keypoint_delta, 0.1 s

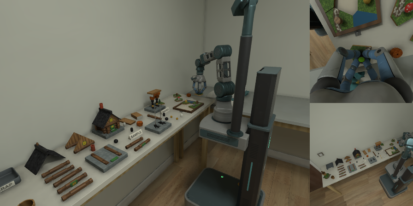R 384 474 1583, 0 100 1, 16 -1 99, 16, tips 0 -17 157, 18 0 157, 0 18 157, -17 0 157. Base. Camera 562, -1 34 94, 100 4 0

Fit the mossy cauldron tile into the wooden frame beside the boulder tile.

R489493488510501513492501484t500511495i483500491m500483490r516500491 B500500500
